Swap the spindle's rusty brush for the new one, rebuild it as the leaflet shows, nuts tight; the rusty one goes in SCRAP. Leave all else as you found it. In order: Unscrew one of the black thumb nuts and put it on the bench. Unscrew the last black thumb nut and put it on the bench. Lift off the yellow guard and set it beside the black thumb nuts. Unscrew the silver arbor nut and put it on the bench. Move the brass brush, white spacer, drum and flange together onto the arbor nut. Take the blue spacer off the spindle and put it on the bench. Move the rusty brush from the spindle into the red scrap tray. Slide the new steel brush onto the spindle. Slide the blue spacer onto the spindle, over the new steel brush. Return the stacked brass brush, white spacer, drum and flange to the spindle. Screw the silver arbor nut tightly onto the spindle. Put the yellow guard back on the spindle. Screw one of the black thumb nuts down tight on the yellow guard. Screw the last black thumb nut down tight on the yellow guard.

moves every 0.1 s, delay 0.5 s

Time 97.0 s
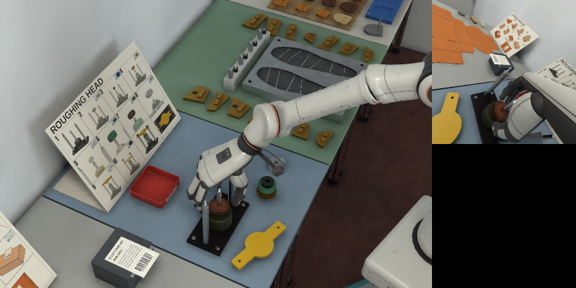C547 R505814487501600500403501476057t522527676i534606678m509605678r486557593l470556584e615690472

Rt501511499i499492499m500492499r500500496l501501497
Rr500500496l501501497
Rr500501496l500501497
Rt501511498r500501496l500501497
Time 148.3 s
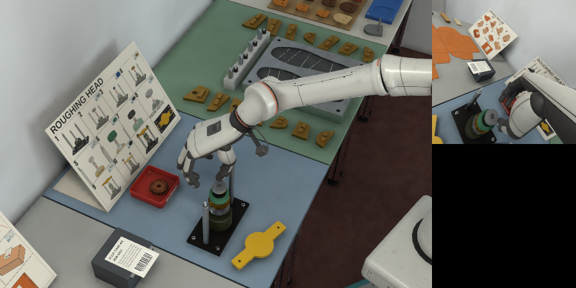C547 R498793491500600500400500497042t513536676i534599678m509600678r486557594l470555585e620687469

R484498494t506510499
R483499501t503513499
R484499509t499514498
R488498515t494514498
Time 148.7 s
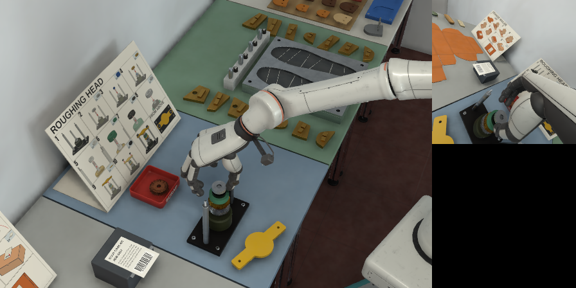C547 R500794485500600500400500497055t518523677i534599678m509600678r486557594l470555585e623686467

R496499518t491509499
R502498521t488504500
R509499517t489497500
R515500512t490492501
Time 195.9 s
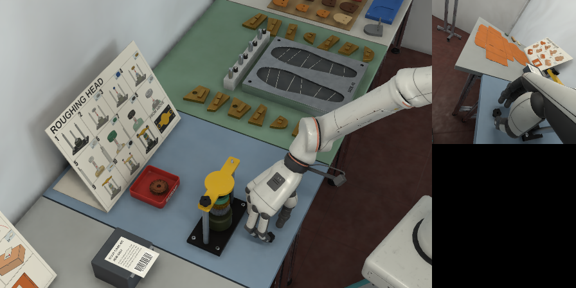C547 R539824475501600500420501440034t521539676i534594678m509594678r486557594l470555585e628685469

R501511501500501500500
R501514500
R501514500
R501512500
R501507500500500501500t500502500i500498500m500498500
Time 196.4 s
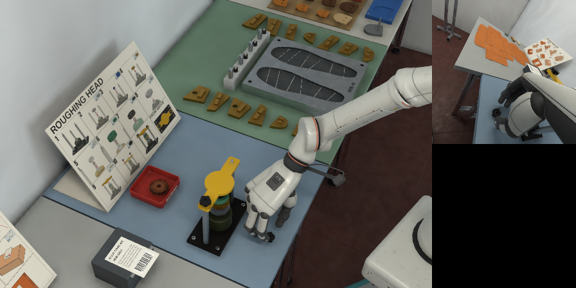C547 R539824475501600500420501440034t521539676i534594678m509594678r486557594l470555585e627685469

R501503500t500508500i500492500m500492500
Rt500511500i500488500m500488500
Rt500507500i500493500m500494500
Rt501504499i499499499m500500499r500500499l500500499
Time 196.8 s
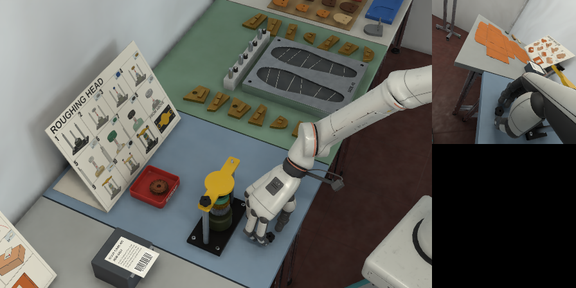C547 R539830475502600500419501441034t521539676i534594678m509594678r486557594l470555585e623687471

Rt501510497i498499498m500499498r500500496l501500496
Rt501513496i498496498m500496497
Rr500500496l501501496
Rt501512497i499493498m500493498r500500496l501501496
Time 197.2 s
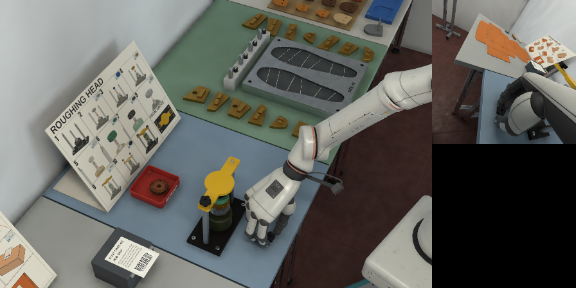C547 R539831475501600500419501441023t521543677i534588678m509587678r486557594l470555585e622687472

R501499500t501511497r500500496
R501494500r500501496l501501497
R501487501r500501496l500501497
R500475501500501500500
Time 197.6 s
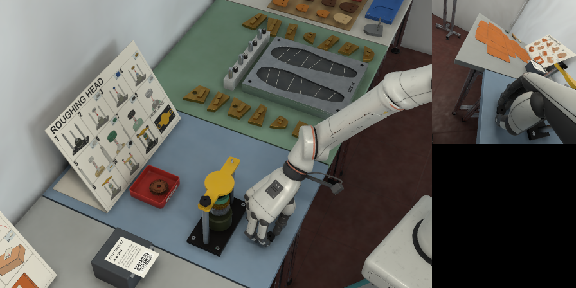C547 R539832475501600500419501441021t521545676i533588678m509588677r486557591l470555582e622687472

R500466500500502500500r500501496l500501497
R500459501500503500500
R499456502500503500500
R498457503499503499500r499502498l500501498
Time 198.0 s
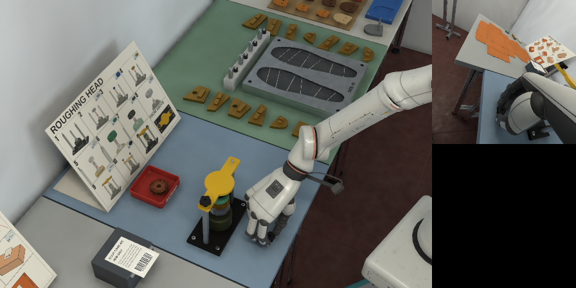C547 R539831475501600500419501441020t521546676i533587678m509587678r486557586l470557577e622687472

R497456505499503499500
R495456507500503499500
R494456508500504500500r500502499
R491459511500504500500
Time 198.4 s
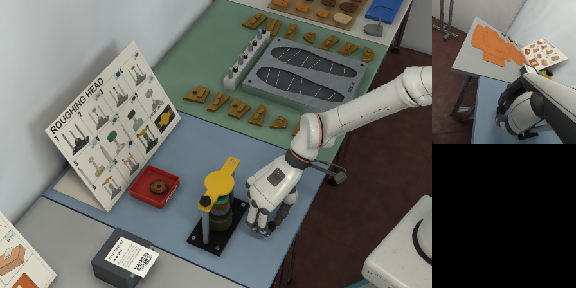C547 R539817476500600501418500443020t521546676i533587678m509587678r486558582l470558574e633684467

R488461515500504499500
R483469520499504499500
R479475525499505500500
R476487529500505500500
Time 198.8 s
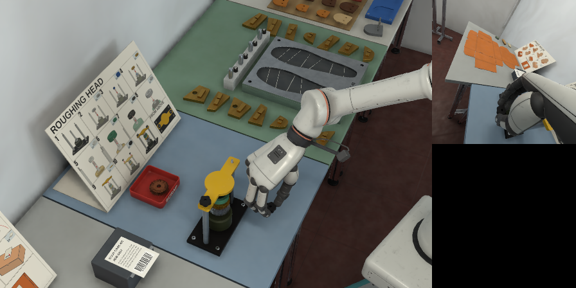C547 R537799477500600500415500447020t521545676i533587678m509587678r486560580l469559572e643682462

R473495532500505500500
R473501532500504500500
R474503531501504501500
R480505524501504501500
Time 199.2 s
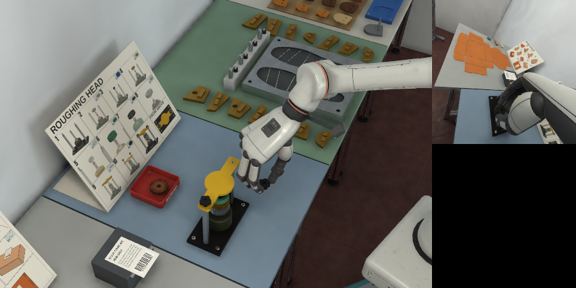C547 R531782484500600500412500453020t521545676i533587678m509587678r486561579l469559572e645682462

R488506515
R496504507
R500501502501501501500
hold
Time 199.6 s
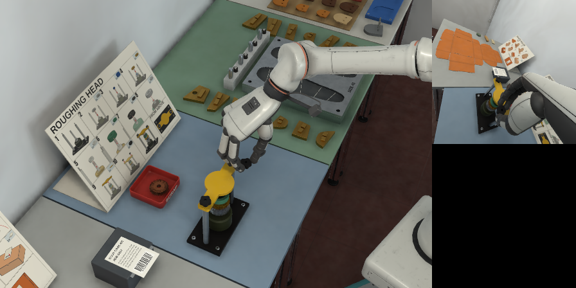C547 R519779497501600499409501459020t521545676i533587678m509587678r486561579l469559572e633684468

hold
R501502499502500501500
R501505499503500502500
R501506499
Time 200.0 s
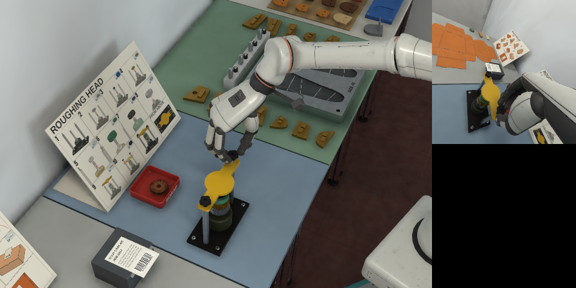C547 R513782504501600499407501462020t521545676i533587678m509587678r486561579l469559572e626686473

R501506500
R501505500
R502504500t500511497i500494499
hold
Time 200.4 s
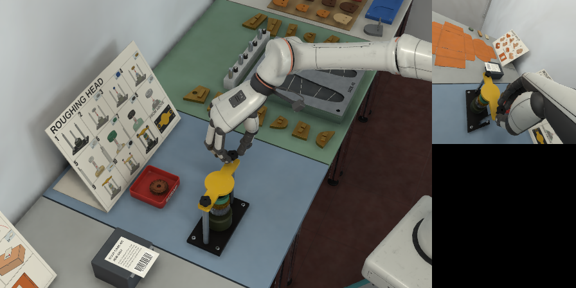C547 R513782504500600501407500463020t521545676i533587678m509587678r486561579l469559572e627686472

hold
hold
R501499500500511500500t502521494i498490497m499489495r499500501l500500501
R501499500499522500500t504533487i497484494m499483491
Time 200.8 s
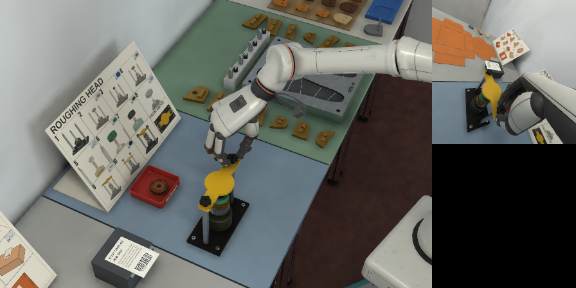C547 R512785504499600502407500463020t521545676i533587678m509587678r486561579l469559572e627686472

R502499500500525500500t504536486i497483494m499482491
R502499500500525500500t505537486i497482494m499481492r500500499
R502499500500523501500
R502499500501521501500
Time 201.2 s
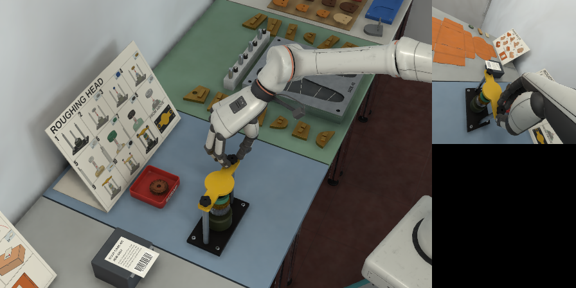C547 R512786504499600502407500463020t521546676i534587678m509587678r486561579l469559572e627686472

R501499500501520500500m498480491
R501500500501518499500
R501500500501517500500
R501499500500518500500
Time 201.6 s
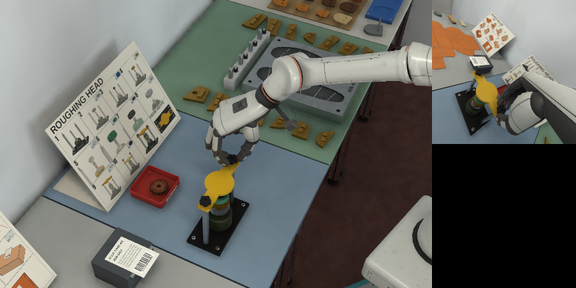C547 R512786504500600501400500497018t520547676i535586678m509586677r485561580l468559573e632684468

R501499500500519500500
R501500500500520499500
R501500500500522499500
R501500501500525499500
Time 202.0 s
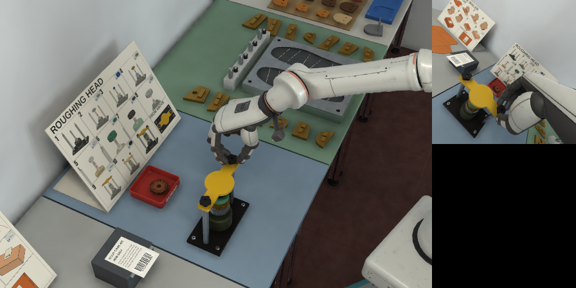C547 R512785504499600501404499527017t520547676i535586678m508586677r485561580l468559573e636683465

R501499501501527500500
R501499501501527499500t505529489i496485494m500485493
R501499501500518499500t501511497i499494498m500494498
Rt499500500i500501500m500501500
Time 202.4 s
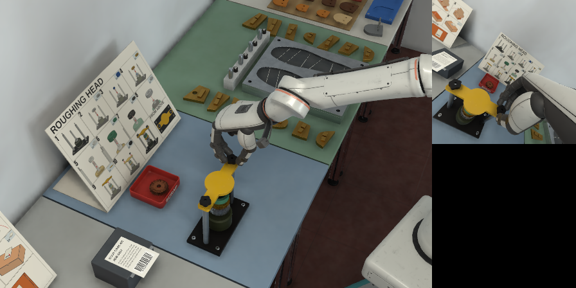C547 R512785503499600500415499553017t520547676i535586678m507586677r485561580l468559573e636683463

Rt500499500m500502500
R502500500i500502500m500502500
Rt500499499i500502500m500502500
R501500500500500500500t500496500i500505500m500505500r500499501l500499501
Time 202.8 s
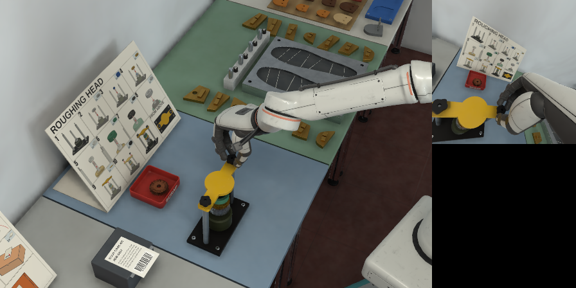C547 R512785503499600500442499582017t521547676i535586678m507585677r485561580l468559573e631684463

Rt500494500i499507500m501506500r500499502l501497504
R501499500i499505500r500497509l501499504
R501499501t501498500i499501500r500499506l501498508
R498498507t501498500i499502500m501503500r500499504l501499506
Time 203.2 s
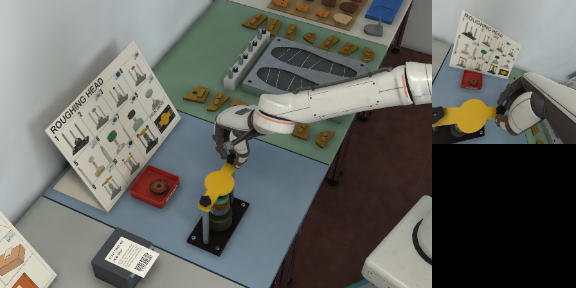C547 R512785503500600500447500585022t521544676i535588678m507588678r485561580l468559573e630684463

R493497512r500500503l500500504
R490498509i500502500l501500502
R489499504r500500503l501500503
R488499504t502508499r500500503l501500502
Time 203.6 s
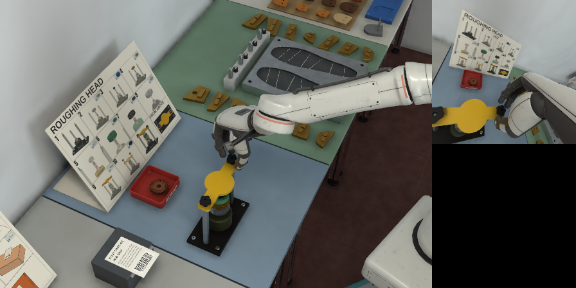C547 R512786503500600500447500585034t521539676i534595678m508594678r486558586l469557576e630684463

R488499508t503512499r500500503l501500502
R492499513t502515498
R497500516t499517498r500499502
R504499516t494517497
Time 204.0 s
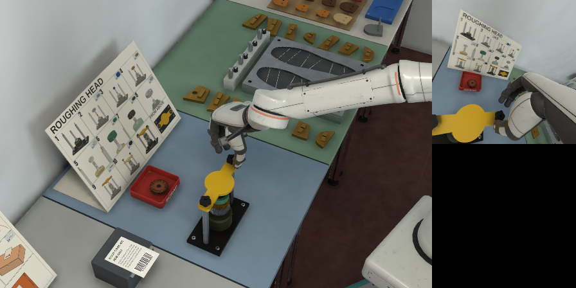C547 R509785506501600500447500585046t519529677i534596678m509596678r486558590l469556582e627685464

R509500514t491513498
R514499510t487507498
R516499504t490499500
R515499498t495496501
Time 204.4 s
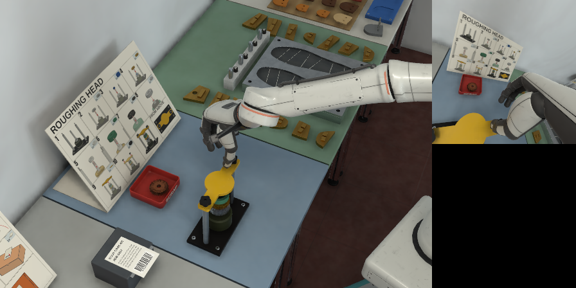C547 R504785509500600500447500585045t529530678i534596678m509596678r486558593l470556585e622686465

R512500494t499492501
R508499491t502491502
R505500488t504489502
R500500486t506488503
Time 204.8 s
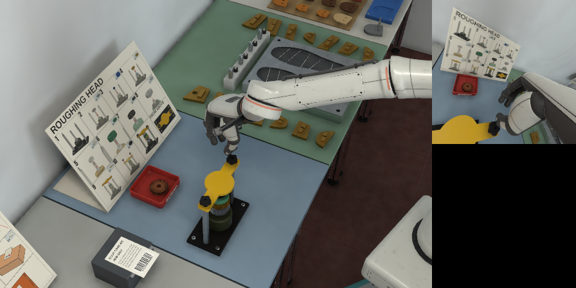C547 R507785514500600500447500585027t520548675i534596678m509596678r486557594l470556585e623686466

R494500486t507490502
R489500490t510492502
R486501495t511498501
R486501502t510504500
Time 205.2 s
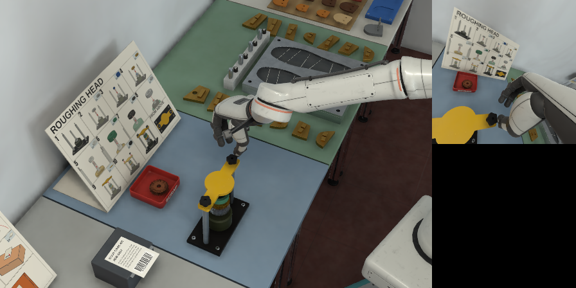C547 R511785512500600501447499585031t516544675i534596678m509596678r486557594l470556585e628685465

R488500507t506508499
R493499511t503510499
R497499514t499512498
R502498515t496513498
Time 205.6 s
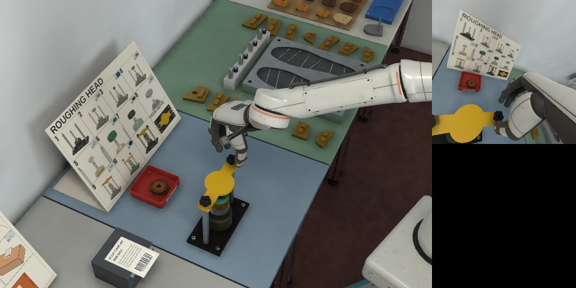C547 R509785507500600500446500584047t519528678i534596678m509596678r486557594l470556585e627685464

R508499514t493513498
R513499510t490508499
R516499506
R516499499t486496500
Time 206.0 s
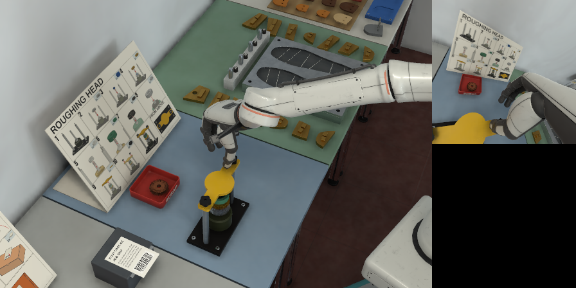C547 R504785509501600500447500585047t530528678i534596678m509596678r486557594l470556585e622686465

R514501494t489492501
R510500489t490487502
R505499487t496486503
R500500486t500488502
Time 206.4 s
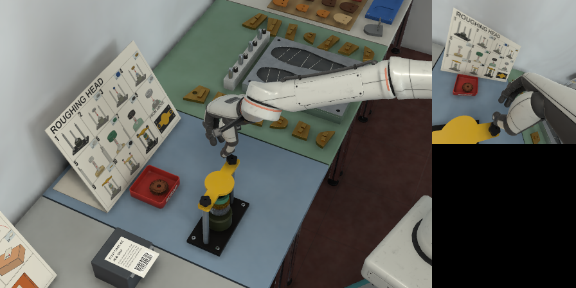C547 R507785514500600500447500585028t529547675i534596678m509596678r486557594l470556585e623686466

R495500487t504489502
R490500491t507493502
R487500496t509498501
R487500501t510503501
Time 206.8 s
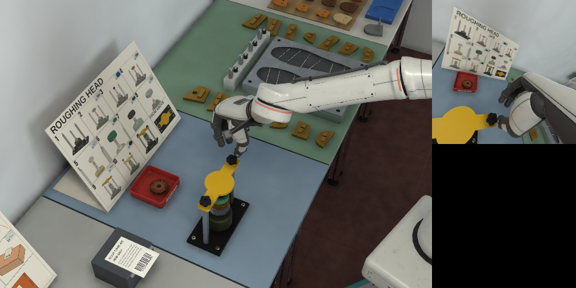C547 R511785511500600501447499585031t514544675i534596678m509596678r486557594l470556585e628685465

R488500507t510508500
R491499512t508512499
R496499515t504516498
R502500515t499518498
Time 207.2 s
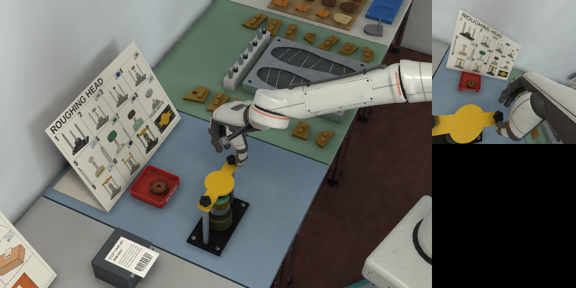C547 R509785507500600501447500585047t513528677i534596678m509596678r486557594l470556585e627685464

R508499514t494517497
R513499511t491512498
R516499507t489505499
R516499499t487498500
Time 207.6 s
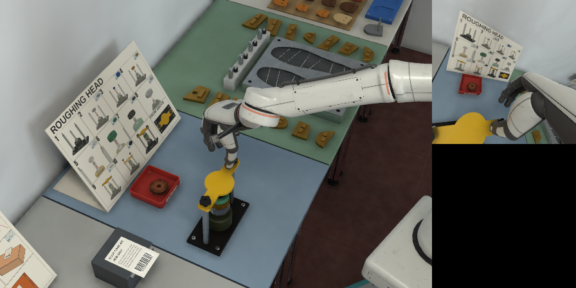C547 R504785509501600500447500585050t529525678i534596678m509596678r486557594l470556585e622686465

R513500493t490494501
R509500489t490488502
R505499487t496487503
R500500486t500485503
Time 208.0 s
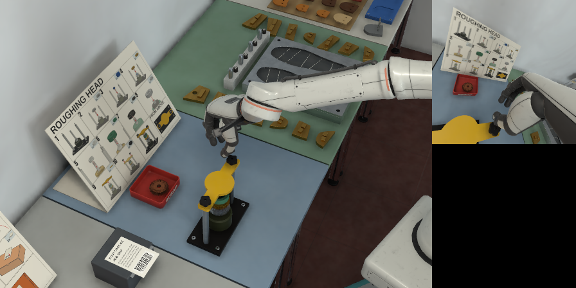C547 R507785514500600500447500585028t528547675i534596678m509596678r486557594l470556585e623686466

R496500487t505491503i500498500m500498500
R497501488t509493502
R501502488t513494503
R503502488t516493503
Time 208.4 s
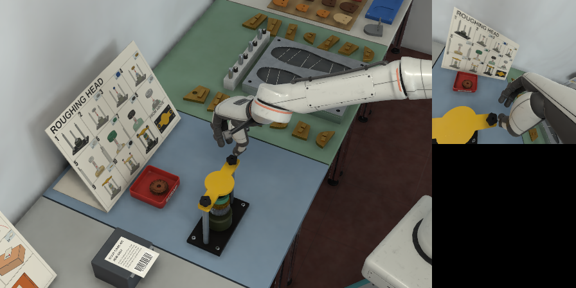C547 R511785511500600501447499585029t515546674i534596678m509596678r486557594l470556585e628685465

R503502489t515497502
R503500495t503501500
Rt497503499
R502499500t495503499
